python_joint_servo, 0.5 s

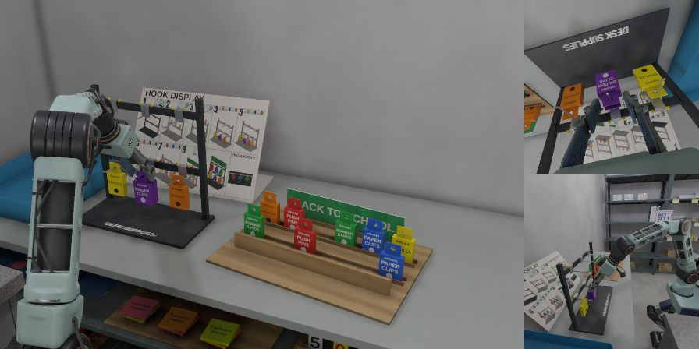R joints -14 22 23 85 -35 47 48, 627 272 150, 58 4 -81, -6 100 1, 52. Torso joints 191. Base. Camera -437 -622 780, 81 41 -43, 45 -89 -1
arm.servo_j([-0.249, 0.384, 0.394, 1.484, -0.610, 0.819, 0.835])
arm.gripper.move(0.052)
torso.move(0.191)
base.move(0.000, 0.000, 0.000)

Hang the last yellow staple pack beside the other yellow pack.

arm.servo_j([-0.152, 0.265, 0.413, 1.547, -0.502, 0.830, 0.709])
